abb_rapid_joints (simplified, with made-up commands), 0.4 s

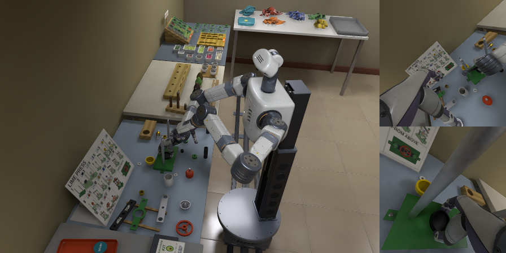R joints 60 20 -86 88 26 -92 105, 579 -77 793, 1 1 -100, 83 -56 0, 49, tips 15 15 124, 23 79 125, 6 79 125, -10 43 56, -22 42 51. L joints 99 55 -81 125 75 -77 52, 488 150 1104, 0 0 -100, -94 34 0, 96, tips 15 12 123, 23 -106 124, 6 -106 125, -10 -40 66, -22 -39 60. Torso joints 696. Base. Camera 594 1298 2088, -9 -78 -62, -99 10 2
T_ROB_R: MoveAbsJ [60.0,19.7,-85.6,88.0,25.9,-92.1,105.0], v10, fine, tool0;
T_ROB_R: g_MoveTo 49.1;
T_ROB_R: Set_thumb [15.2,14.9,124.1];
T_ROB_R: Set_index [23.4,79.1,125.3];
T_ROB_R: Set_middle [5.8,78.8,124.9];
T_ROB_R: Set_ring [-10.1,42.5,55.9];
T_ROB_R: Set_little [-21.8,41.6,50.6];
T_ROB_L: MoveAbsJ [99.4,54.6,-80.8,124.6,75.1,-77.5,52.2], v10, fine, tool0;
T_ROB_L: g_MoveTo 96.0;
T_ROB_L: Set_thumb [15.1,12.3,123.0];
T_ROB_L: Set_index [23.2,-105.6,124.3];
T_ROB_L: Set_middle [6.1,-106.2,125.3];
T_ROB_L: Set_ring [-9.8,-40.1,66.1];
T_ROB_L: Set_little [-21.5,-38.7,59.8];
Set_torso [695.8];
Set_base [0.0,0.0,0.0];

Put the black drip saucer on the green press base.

T_ROB_R: MoveAbsJ [60.5,20.0,-85.0,89.1,26.5,-93.2,104.5], v20, fine, tool0;
T_ROB_R: g_MoveTo 34.0;
T_ROB_R: Set_thumb [16.0,33.6,121.1];
T_ROB_R: Set_index [22.5,69.5,124.2];
T_ROB_R: Set_middle [5.9,69.7,123.1];
T_ROB_R: Set_ring [-10.4,42.4,55.9];
T_ROB_R: Set_little [-21.3,41.2,51.5];
T_ROB_L: MoveAbsJ [99.5,54.7,-80.7,124.7,75.1,-77.5,52.2], v10, fine, tool0;
T_ROB_L: Set_thumb [15.1,12.0,123.1];
T_ROB_L: Set_index [23.1,-105.7,124.2];
T_ROB_L: Set_middle [6.2,-106.2,125.3];
T_ROB_L: Set_ring [-9.9,-40.1,65.9];
T_ROB_L: Set_little [-21.3,-38.6,60.0];
